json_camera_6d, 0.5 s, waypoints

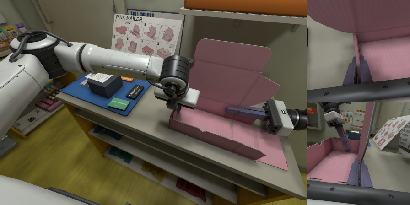R 296 24 486, -90 -17 40, 41 -64 65, 3. L 95 25 514, 19 35 92, 91 29 -29, 9. Base. Head 16 45. Camera 1217, 0 -71 -71
{"right": {"position": [0.296, 0.024, 0.486], "rotation": [-0.144, -0.748, -0.648, 0.410, -0.641, 0.649], "gripper": 0.003}, "left": {"position": [0.095, 0.025, 0.514], "rotation": [0.368, -0.892, 0.262, 0.911, 0.289, -0.294], "gripper": 0.009}, "base": [0.000, 0.000, 0.000], "head": [0.281, 0.787]}

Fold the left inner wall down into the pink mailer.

{"right": {"position": [0.297, 0.024, 0.486], "rotation": [-0.156, -0.746, -0.648, 0.406, -0.646, 0.646], "gripper": 0.040}, "left": {"position": [0.096, 0.026, 0.515], "rotation": [0.365, -0.889, 0.275, 0.914, 0.286, -0.289], "gripper": 0.000}, "base": [0.000, 0.000, 0.000], "head": [0.278, 0.786]}
